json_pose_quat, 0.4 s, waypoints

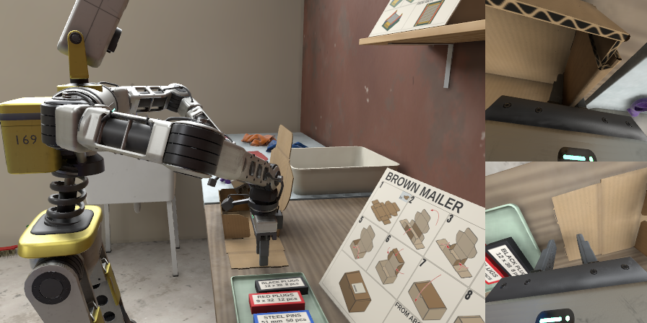R 455 -184 33, 1 11 -99, 10 99 12, 40. L 513 195 30, 43 -1 -90, 10 99 4, 12. Base. Camera 227 -1050 484, 20 95 -23, 98 -20 0
{"right": {"position": [0.455, -0.184, 0.033], "rotation": [0.004, 0.049, 0.997, 0.058], "gripper": 0.040}, "left": {"position": [0.513, 0.195, 0.030], "rotation": [0.220, 0.053, 0.974, 0.009], "gripper": 0.012}, "base": [0.000, 0.000, 0.000]}

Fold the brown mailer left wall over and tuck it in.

{"right": {"position": [0.455, -0.184, 0.032]}, "left": {"position": [0.514, 0.195, 0.029], "rotation": [0.218, 0.050, 0.975, 0.009], "gripper": 0.005}}
